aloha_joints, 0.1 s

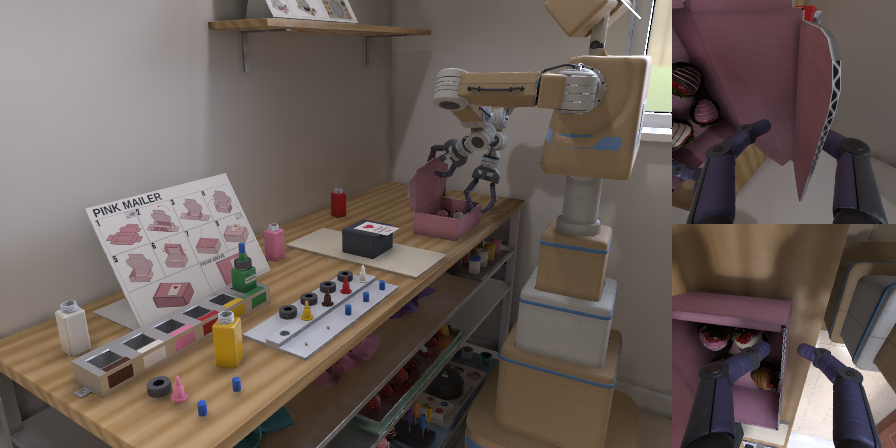R joints 82 12 -111 105 -59 -22 -1, 335 -77 65, 14 17 -97, -99 2 -14, 30, tips 0 -24 146, 0 23 146. L joints 93 9 -116 112 -38 -61 -19, 469 4 213, 76 -37 -54, 57 -1 82, 31, tips 0 24 146, 0 -23 146. Torso joints 574. Base. Camera -154 1665 578, 50 -81 -31, -85 -52 -1
[1.622, 0.161, -2.019, 1.948, -0.664, -1.060, -0.330, 0.24, 0.000, 0.024, 0.146, 0.000, -0.023, 0.146, 1.439, 0.211, -1.941, 1.828, -1.034, -0.381, -0.020, 0.24, 0.000, -0.024, 0.146, 0.000, 0.023, 0.146, 0.574, 0.000, 0.000, 0.000]

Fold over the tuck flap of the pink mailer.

[1.611, 0.179, -1.953, 2.015, -0.812, -1.094, -0.237, 0.24, 0.000, 0.024, 0.146, 0.000, -0.023, 0.147, 1.465, 0.216, -1.924, 1.862, -1.062, -0.368, 0.014, 0.24, 0.000, -0.024, 0.146, 0.000, 0.024, 0.146, 0.574, 0.000, 0.000, 0.000]
